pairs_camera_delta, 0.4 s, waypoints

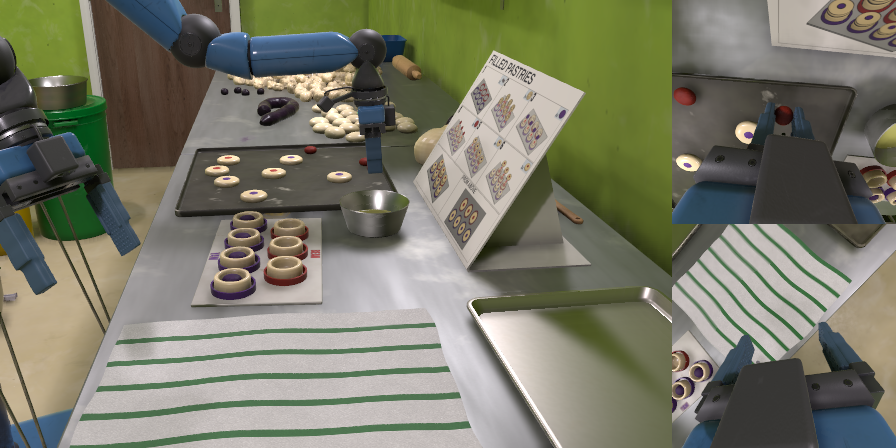R -249 34 697, 49 87 2, -53 32 -79, 94. L 77 -118 1391, 9 93 36, -1 37 -93, 27. Base. Camera 456, -1 -93 -37

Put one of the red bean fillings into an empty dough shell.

R: position x=+0 y=+0 z=+0 | L: position x=-30 y=+3 z=-82 rotation rx=+0.1 ry=+1.5 rz=+1.0 grip=-1 | base forward=+0 left=+0 turn_left=+0.0
